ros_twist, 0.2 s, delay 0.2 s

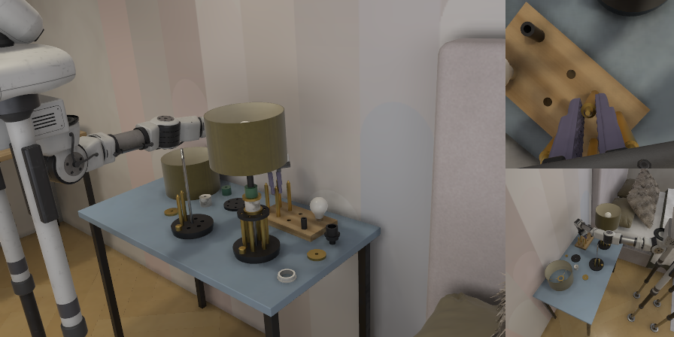R 893 -136 121, -19 -25 -95, -78 63 -1, 14. Base. Camera -259 -1215 802, 65 67 -35, 69 -72 -8

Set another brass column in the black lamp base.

twist: {linear: {x: -0.001, y: 0.002, z: 0.067}, angular: {x: 0.00, y: 0.00, z: 0.00}}
gripper: {position: 0.000}
cmd_vel: {linear: {x: 0.000, y: 0.000}, angular: {z: 0.00}}
